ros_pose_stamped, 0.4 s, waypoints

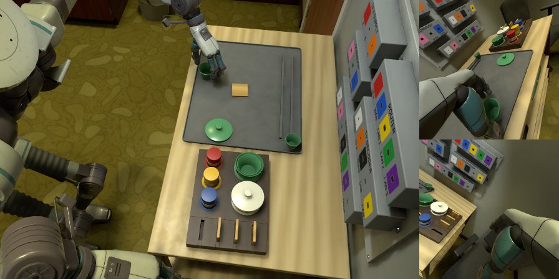R 576 -395 321, 0 0 -100, 100 0 0, 119, tips 21 -14 152, 30 130 154, 6 130 155. L 591 433 60, -1 0 -100, -78 62 1, 76, tips 21 -10 153, 33 -106 155, 9 -106 155. Base. Camera 727 -524 1060, -7 54 -84, 99 12 -1
right_pose: {position: {x: 0.5762, y: -0.3951, z: 0.3207}, orientation: {x: 0.707, y: 0.707, z: 0.000, w: 0.000}}
right_gripper: {position: 0.1190}
right_thumb: {thumb_x: 0.0213, thumb_y: -0.0135, thumb_z: 0.1519}
right_index: {index_x: 0.0300, index_y: 0.1296, index_z: 0.1536}
right_middle: {middle_x: 0.0057, middle_y: 0.1303, middle_z: 0.1545}
left_pose: {position: {x: 0.5913, y: 0.4331, z: 0.0596}, orientation: {x: 0.436, y: -0.900, z: -0.001, w: 0.005}}
left_gripper: {position: 0.0757}
left_thumb: {thumb_x: 0.0214, thumb_y: -0.0100, thumb_z: 0.1533}
left_index: {index_x: 0.0332, index_y: -0.1057, index_z: 0.1546}
left_middle: {middle_x: 0.0092, middle_y: -0.1065, middle_z: 0.1547}
base: {forward: 0.0000, left: 0.0000, turn_left: 0.000}

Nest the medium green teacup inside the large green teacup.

right_pose: {position: {x: 0.5758, y: -0.3951, z: 0.3208}, orientation: {x: 0.707, y: 0.707, z: 0.000, w: 0.000}}
left_pose: {position: {x: 0.5909, y: 0.4340, z: 0.0562}, orientation: {x: 0.436, y: -0.900, z: 0.000, w: 0.005}}
left_gripper: {position: 0.0629}
left_thumb: {thumb_x: 0.0215, thumb_y: -0.0161, thumb_z: 0.1533}
left_index: {index_x: 0.0332, index_y: -0.0976, index_z: 0.1546}
left_middle: {middle_x: 0.0092, middle_y: -0.0984, middle_z: 0.1548}
base: {forward: 0.0000, left: 0.0002, turn_left: 0.000}
